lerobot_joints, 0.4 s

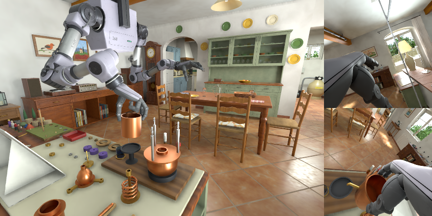R joints -2 32 113 56 -82 -40, 417 -329 280, -4 -5 -100, 58 81 -6, 73, tips 15 4 124, 25 91 125, 5 92 125, -12 43 56, -28 40 50. L joints -20 6 135 11 -35 12, 457 249 426, 66 -26 -71, -75 -13 -65, 96, tips 15 12 123, 26 -105 124, 5 -106 125, -16 -106 122, -40 -102 103. Torso joints 706. Base. Camera 836 -771 467, -51 83 -25, 85 52 -1
{"right_j1.pos": -2.3, "right_j2.pos": 32.5, "right_j3.pos": 113.1, "right_j4.pos": 56.1, "right_j5.pos": -81.7, "right_j6.pos": -40.0, "right_grip.pos": 76, "right_thumb_x.pos": 15.1, "right_thumb_y.pos": 4.0, "right_thumb_z.pos": 124.5, "right_index_x.pos": 24.5, "right_index_y.pos": 91.1, "right_index_z.pos": 125.5, "right_middle_x.pos": 5.0, "right_middle_y.pos": 92.0, "right_middle_z.pos": 125.4, "right_ring_x.pos": -11.8, "right_ring_y.pos": 42.9, "right_ring_z.pos": 55.7, "right_little_x.pos": -27.8, "right_little_y.pos": 40.4, "right_little_z.pos": 50.3, "left_j1.pos": -20.0, "left_j2.pos": 5.9, "left_j3.pos": 134.8, "left_j4.pos": 11.3, "left_j5.pos": -34.7, "left_j6.pos": 11.7, "left_grip.pos": 100, "left_thumb_x.pos": 15.0, "left_thumb_y.pos": 12.0, "left_thumb_z.pos": 123.1, "left_index_x.pos": 25.9, "left_index_y.pos": -105.4, "left_index_z.pos": 124.4, "left_middle_x.pos": 5.0, "left_middle_y.pos": -106.2, "left_middle_z.pos": 125.3, "left_ring_x.pos": -16.1, "left_ring_y.pos": -106.3, "left_ring_z.pos": 121.7, "left_little_x.pos": -39.7, "left_little_y.pos": -102.0, "left_little_z.pos": 103.2, "t1.pos": 706.0, "forward.pos": 0.0, "left.pos": 0.0, "turn_left.pos": 0.0}

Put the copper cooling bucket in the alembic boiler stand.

{"right_j1.pos": -4.6, "right_j2.pos": 24.4, "right_j3.pos": 110.0, "right_j4.pos": 59.0, "right_j5.pos": -90.7, "right_j6.pos": -66.4, "right_grip.pos": 60, "right_thumb_x.pos": 16.8, "right_thumb_y.pos": 27.9, "right_thumb_z.pos": 123.6, "right_index_x.pos": 23.5, "right_index_y.pos": 79.2, "right_index_z.pos": 125.7, "right_middle_x.pos": 5.0, "right_middle_y.pos": 80.2, "right_middle_z.pos": 124.4, "right_ring_x.pos": -11.7, "right_ring_y.pos": 43.0, "right_ring_z.pos": 55.8, "right_little_x.pos": -27.5, "right_little_y.pos": 40.0, "right_little_z.pos": 50.7, "left_j1.pos": -20.0, "left_j2.pos": 6.0, "left_j3.pos": 134.7, "left_j4.pos": 11.4, "left_j5.pos": -34.6, "left_j6.pos": 11.8, "left_grip.pos": 100, "left_thumb_x.pos": 15.0, "left_thumb_y.pos": 12.0, "left_thumb_z.pos": 123.1, "left_index_x.pos": 25.9, "left_index_y.pos": -105.4, "left_index_z.pos": 124.4, "left_middle_x.pos": 5.0, "left_middle_y.pos": -106.2, "left_middle_z.pos": 125.3, "left_ring_x.pos": -16.1, "left_ring_y.pos": -106.3, "left_ring_z.pos": 121.7, "left_little_x.pos": -39.7, "left_little_y.pos": -102.0, "left_little_z.pos": 103.2, "t1.pos": 706.1, "forward.pos": 0.1, "left.pos": 0.1, "turn_left.pos": 0.0}
